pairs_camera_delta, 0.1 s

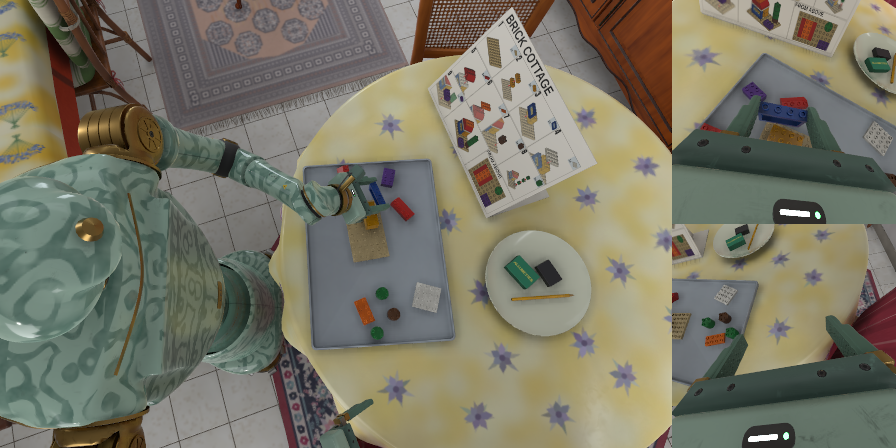R 86 421 794, 70 -13 70, 40 89 -23, 110. L 101 -73 963, 72 -14 68, 40 89 -23, 63. Base. Camera 1039, 1 -25 -97

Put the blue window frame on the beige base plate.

R: position x=+0 y=+0 z=+0 | L: position x=-37 y=+30 z=+15 rotation rx=-0.3 ry=+1.7 rz=+8.6 grip=-10 | base forward=+0 left=+0 turn_left=+0.0
